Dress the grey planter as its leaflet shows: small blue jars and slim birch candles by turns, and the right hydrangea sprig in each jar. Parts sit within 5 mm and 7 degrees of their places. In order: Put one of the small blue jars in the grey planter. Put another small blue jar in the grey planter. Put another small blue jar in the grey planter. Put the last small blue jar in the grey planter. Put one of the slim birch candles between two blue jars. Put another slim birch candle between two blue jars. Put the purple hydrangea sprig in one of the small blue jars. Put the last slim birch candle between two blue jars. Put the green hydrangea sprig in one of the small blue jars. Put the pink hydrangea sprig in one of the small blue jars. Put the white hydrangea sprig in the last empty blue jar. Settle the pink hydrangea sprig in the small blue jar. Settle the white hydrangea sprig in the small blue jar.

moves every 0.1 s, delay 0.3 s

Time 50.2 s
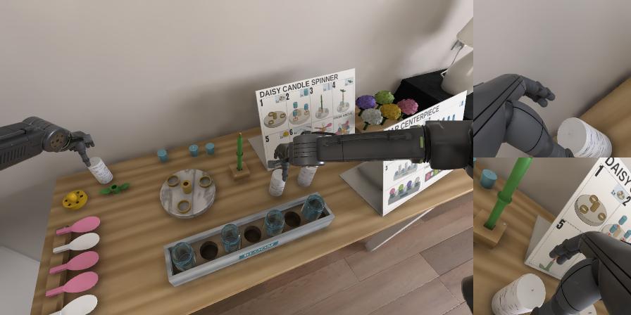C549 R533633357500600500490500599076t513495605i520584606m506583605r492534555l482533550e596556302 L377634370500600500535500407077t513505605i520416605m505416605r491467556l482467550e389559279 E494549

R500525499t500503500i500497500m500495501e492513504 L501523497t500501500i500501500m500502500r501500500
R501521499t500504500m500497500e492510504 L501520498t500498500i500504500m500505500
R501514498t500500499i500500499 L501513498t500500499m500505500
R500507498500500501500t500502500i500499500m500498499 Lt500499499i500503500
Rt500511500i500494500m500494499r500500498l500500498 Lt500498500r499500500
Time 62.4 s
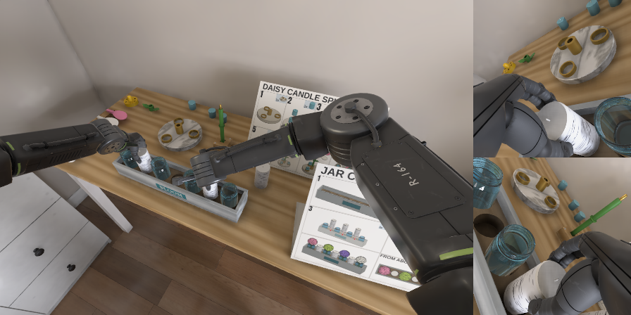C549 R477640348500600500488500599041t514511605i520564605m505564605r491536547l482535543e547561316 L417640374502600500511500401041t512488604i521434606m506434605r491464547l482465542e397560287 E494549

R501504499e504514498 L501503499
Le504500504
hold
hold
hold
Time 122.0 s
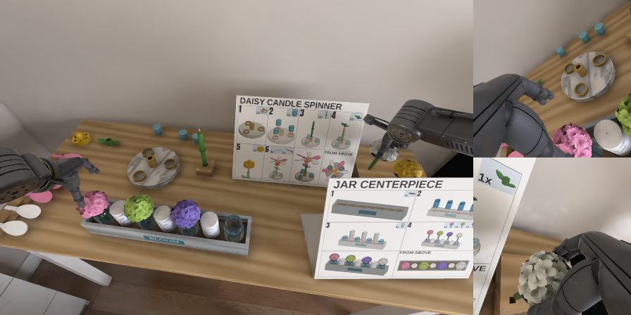C549 R603617362500600501565499576059t512505605i520577606m505578605r492535548l482535543e618549278 L408612324500600500514500401081t512510603i520414605m505412605r492466555l482467550e370555238 E494549

R418497481500473501500
R420497477499472501500
R421497474499472501500t500506500i499498500m500497500
R422497470499472501500t500503500i500499500m500498500r500500501l500499501e482496523
R423497466499473501500t500501500m500499500r500500502e479495525
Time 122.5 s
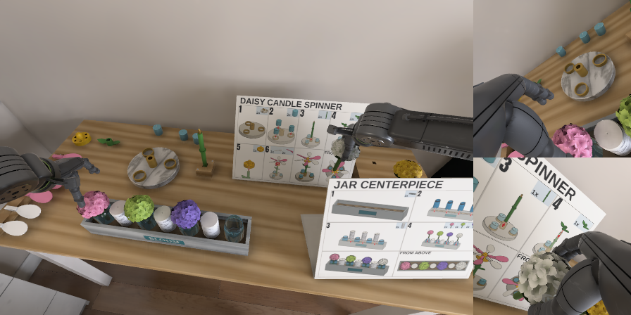C549 R569615357501600501532499595057t513507605i520576605m506576605r492536547l482536543e614548284 L408612324500600500514500401081t512510603i520414605m505412605r492466555l482467550e370555238 E494549

R425496462500473501500i500500501r500499503l501499502e476495526
R427497457499472501500t500500501i500501500m500500501r500499503l501499503e475495526
R430497454499472501500t500499500r500499503e471496527
R432497451499472501500t500503500i500498500m500497500l500499502e467496528
R433497449499473501500t500508499i500496500m500494499
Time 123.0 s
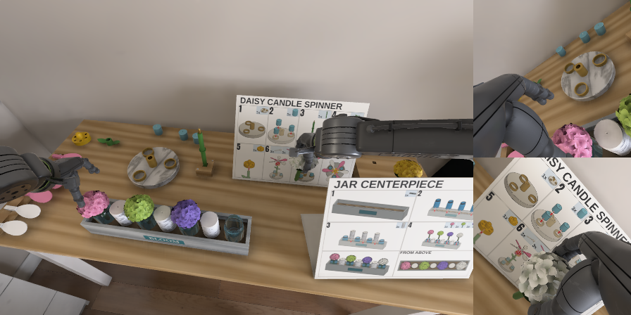C549 R537613344501600501493499600058t512506605i520577606m506576605r492535549l482534544e606545294 L408611324500600500514500401081t512510603i520414605m505412605r492466555l482467550e370555238 E494549

R436497449499473501500t501513499i500494500m500494499r500501498l500501499
R440497451499475501500t501511499r500500498l501501498
R450498458500479501500t500508500i500496500r500500498e461499523
R463498468500484501500t500505500i500497500m500497500r500501498l500500498
R478499479500490500500t500503500i500498500r500501499l500500499
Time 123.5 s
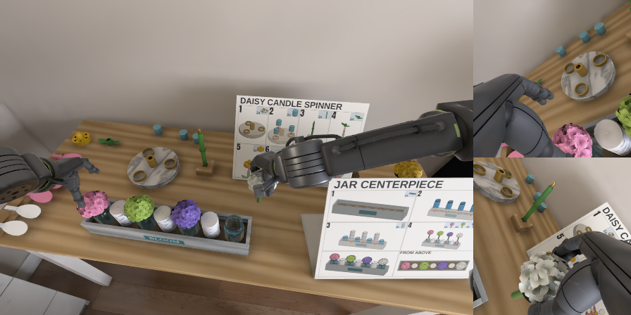C549 R509612324501600500455500589056t513507604i520576605m506576605r492535551l482534546e591545306 L408612324500600500514500401081t512510603i520414605m505412605r492466555l482467550e370555238 E494549

Rt500503500i500499500m500498500r500500501l500500501
R497500495t500502500r500499502
R500500498499499501500t500502500m500499500r500499503l500499503
Rt500501500i499500500
Rr500500502l500499502
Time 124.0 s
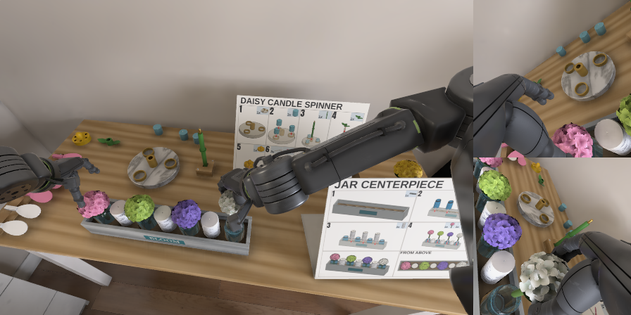C549 R497611313501600501440500580056t513507604i520576605m506576605r492535549l482534545e582544311 L408612324500600500514500401081t512510603i520414605m505412605r492466555l482467550e370555238 E494549

Rr500500502
Rl500500501
Rt500501500
Ri501500500l500500501
R502500499r500499501
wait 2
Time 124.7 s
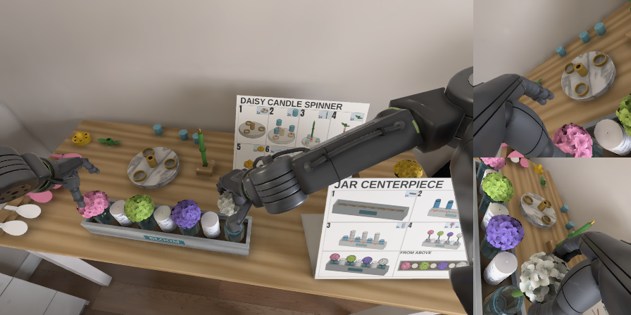C549 R497611313500600500439500579058t512506604i520576605m506576605r492534553l482533548e582544311 L408612324500600500514500401081t512510603i520414605m505412605r492466555l482467550e370555238 E494549

hold
R501506500
R501514500
R501526500
R501535500
R501540500e495526503
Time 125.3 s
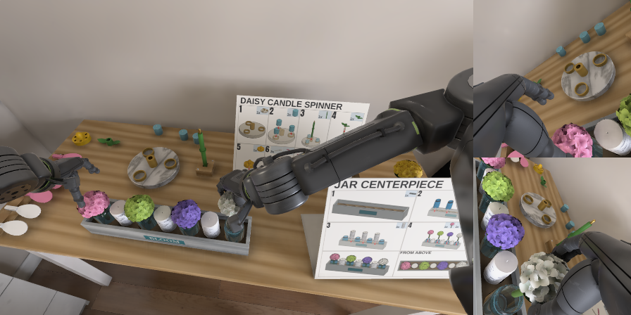C549 R497613314500600500439500579058t512506604i520577605m506576605r492534554l482533549e582546311 L408612324500600500514500401081t512510603i520414605m505412605r492466555l482467550e370555238 E494549

R501540499
R501534499
R501527498
R502519499
R502514499
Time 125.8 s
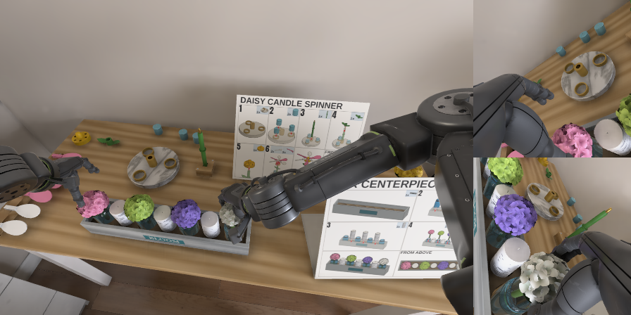C549 R497628314500600499439501579058t512505604i520577605m506576605r492534554l482533549e580556312 L408611324500600500514500401081t512510603i520414605m505412605r492466555l482467550e370555238 E494549

R501510499
R501507499
hold
hold
hold
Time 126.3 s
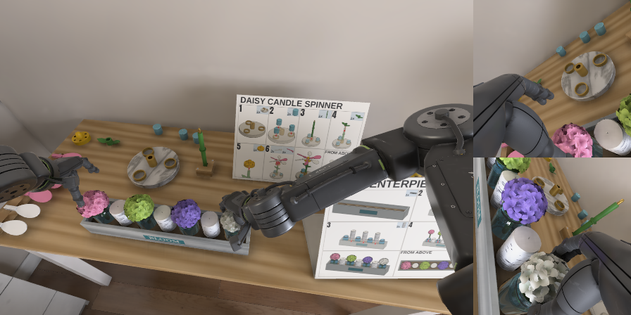C549 R497635314500600500439500579058t512505604i520577605m506576605r492534554l482533549e580561311 L408611324500600500514500401081t512510603i520414605m505412605r492466555l482467550e370555238 E494549

R501499499t500501500m500499500
R501498499
R501497499t500499500i500501500m500501500
R501497499t500499500i500502500
R501497499t500498500i500503500m500502500
